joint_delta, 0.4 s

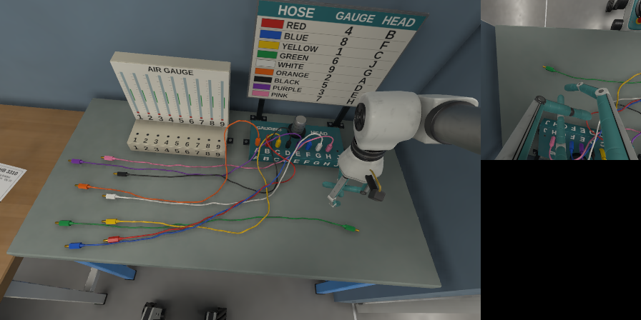R joints -26 147 -11 92 -41 56 112, 505 -474 128, -7 -18 -98, 39 90 -19, 43, tips 0 54 154, 13 8 200, -13 8 200. Torso joints 309. Base. Camera 236 -191 692, 54 -1 -84, 7 -100 6

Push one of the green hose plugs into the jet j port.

R396504614578190537721501t500500500i500500500m500500500 B500500500
